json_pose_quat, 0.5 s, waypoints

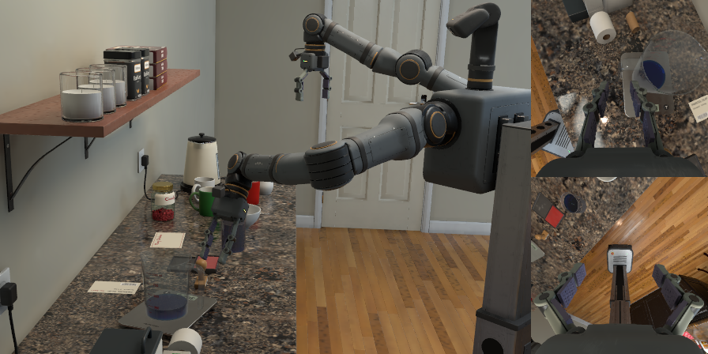R 607 22 475, 0 0 -100, 0 -100 0, 106. L 363 599 172, -18 54 -82, 91 40 6, 37. Camera -821 1540 735, 71 -66 -24, -68 -74 3
{"right": {"position": [0.607, 0.022, 0.475], "rotation": [0.001, 1.000, 0.000, -0.001], "gripper": 0.106}, "left": {"position": [0.363, 0.599, 0.172], "rotation": [0.235, -0.514, -0.803, -0.188], "gripper": 0.037}}

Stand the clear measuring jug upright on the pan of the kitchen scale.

{"right": {"position": [0.607, 0.022, 0.476]}, "left": {"position": [0.406, 0.550, 0.200], "rotation": [0.191, -0.551, -0.773, -0.252], "gripper": 0.099}}
